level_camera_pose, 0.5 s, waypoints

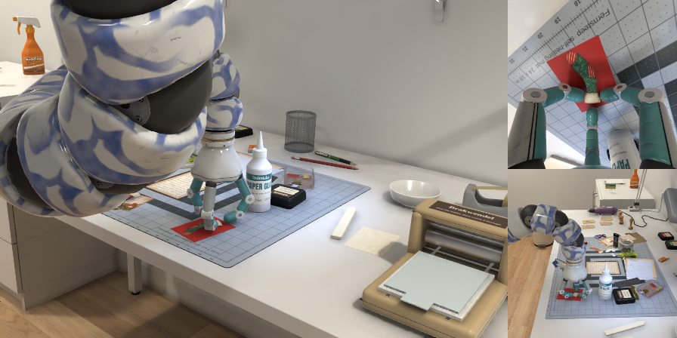R -55 410 897, 0 100 0, 19 0 98, 26, tips 0 -21 132, 18 11 133, -18 10 133. Camera 415, 1 32 95, 100 -3 0
R486602474500600500519500598026t500500500i500500500m500500500

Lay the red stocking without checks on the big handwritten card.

R483595478500600502519498598062t500482510i519511512m482511512
